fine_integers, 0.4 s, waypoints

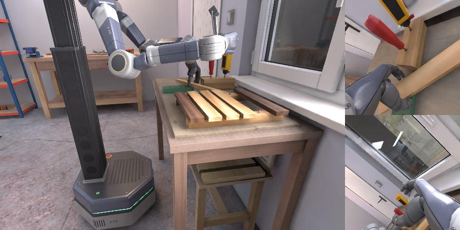R 564 -260 1062, 0 100 0, 100 0 9, 68, tips 15 6 124, 24 88 125, 6 88 126, -10 40 66, -21 40 59. L 522 2 821, -18 0 -98, -69 -71 13, 60, tips 15 -9 124, 24 -84 125, 6 -85 125, -10 -40 66, -21 -39 59. Base. Camera 249 -1036 1065, 13 91 -39, 99 -15 -2
56437,-26010,106174,-11650,-12690,-12751,6762,1472,556,12399,2398,8843,12529,585,8792,12573,-979,4032,6563,-2108,3954,5937,52226,211,82097,28286,-11679,-2613,6016,1500,-932,12434,2367,-8443,12539,587,-8453,12519,-995,-4009,6619,-2106,-3934,5945,0,0,0

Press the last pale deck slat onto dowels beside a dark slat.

56432,-26009,106177,-11651,-12687,-12748,6747,1480,566,12401,2394,8850,12526,615,8723,12574,-985,4087,6505,-2081,3965,5948,52235,183,81756,28266,-11689,-2612,4988,1500,-1432,12434,2367,-7943,12539,587,-7953,12519,-999,-4010,6645,-2158,-3927,5981,-3,1,0
